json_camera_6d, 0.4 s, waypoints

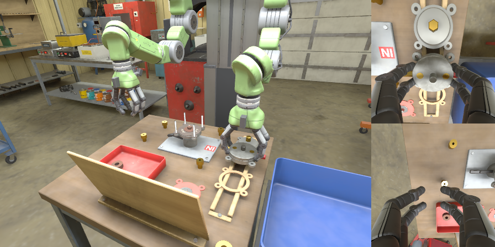R -203 -49 765, 5 88 47, 89 17 -42, 30, tips 19 -23 146, 18 23 147, -18 23 146, -18 -23 146. L 175 81 626, 5 88 47, 89 17 -42, 69, tips 19 42 147, 18 -43 147, -18 -42 147, -18 42 147. Base. Camera 1251, -5 -88 -47
{"right": {"position": [-0.203, -0.049, 0.765], "rotation": [0.446, -0.438, 0.781, 0.893, 0.167, -0.418], "gripper": 0.030, "thumb": [0.019, -0.023, 0.146], "index": [0.018, 0.023, 0.147], "middle": [-0.018, 0.023, 0.146], "ring": [-0.018, -0.023, 0.146]}, "left": {"position": [0.175, 0.081, 0.626], "rotation": [0.450, -0.445, 0.774, 0.892, 0.173, -0.418], "gripper": 0.069, "thumb": [0.019, 0.042, 0.147], "index": [0.018, -0.043, 0.147], "middle": [-0.018, -0.042, 0.147], "ring": [-0.018, 0.042, 0.147]}, "base": [0.000, 0.000, 0.000]}

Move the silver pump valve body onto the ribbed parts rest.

{"right": {"position": [-0.203, -0.049, 0.765], "rotation": [0.445, -0.437, 0.781, 0.894, 0.165, -0.417], "gripper": 0.030, "thumb": [0.019, -0.023, 0.146], "index": [0.018, 0.022, 0.147], "middle": [-0.018, 0.023, 0.146], "ring": [-0.018, -0.022, 0.146]}, "left": {"position": [0.174, 0.099, 0.637], "rotation": [0.450, -0.439, 0.778, 0.892, 0.171, -0.419], "gripper": 0.054, "thumb": [0.018, 0.021, 0.143], "index": [0.018, -0.011, 0.140], "middle": [-0.018, -0.011, 0.140], "ring": [-0.018, 0.011, 0.140]}, "base": [0.000, 0.000, 0.000]}
